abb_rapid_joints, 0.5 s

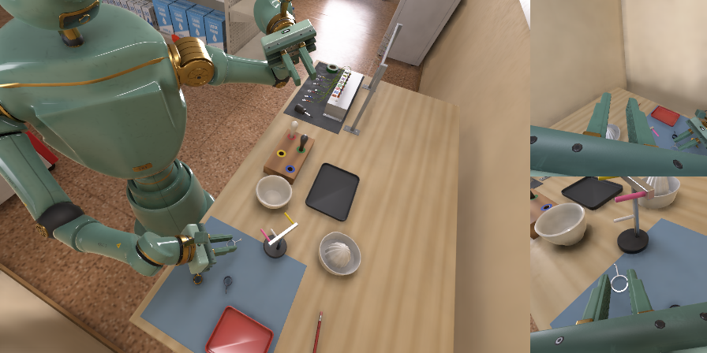R joints 55 -5 -45 74 -139 77 -67, 525 172 876, 4 81 -58, 100 -1 5, 23. L joints -3 64 76 141 -122 88 -20, 383 408 1247, 98 -12 -16, -17 -93 -32, 22. Torso joints 262. Camera 741 127 1528, -48 29 -83, 43 90 7
T_ROB_R: MoveAbsJ [54.8,-4.7,-45.0,73.9,-138.5,77.5,-67.2], vmax, fine, tool0;
T_ROB_R: g_MoveTo 23.2;
T_ROB_L: MoveAbsJ [-3.1,64.5,76.4,141.4,-122.2,88.1,-20.3], vmax, fine, tool0;
T_ROB_L: g_MoveTo 22.3;
Set_torso [261.9];

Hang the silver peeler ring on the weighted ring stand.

T_ROB_R: MoveAbsJ [66.2,-8.0,-57.4,84.9,-143.0,73.4,-60.2], vmax, fine, tool0;
T_ROB_R: g_MoveTo 0.0;
T_ROB_L: MoveAbsJ [-10.5,58.7,64.2,137.0,-104.6,83.3,-57.2], vmax, fine, tool0;
T_ROB_L: g_MoveTo 15.7;
